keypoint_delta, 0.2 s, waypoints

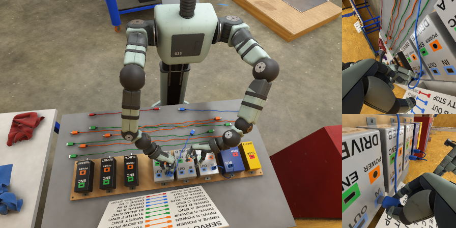R 24 854 174, 11 73 -68, 99 -2 14, 5, tips 12 27 104, 13 52 105, 6 38 53, -8 36 47. L 124 788 202, -41 57 -71, 81 -14 -57, 21, tips 12 -16 104, 13 -62 105, 6 -37 62, -8 -34 55. Base. Camera 1778, 4 87 49, 100 -4 0

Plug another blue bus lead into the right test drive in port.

R495509500505501502494501500t505536481i507465478m500499501r500500501 L500500500497501503504499497t500501500i500500500m500500500r500500499 B500500500
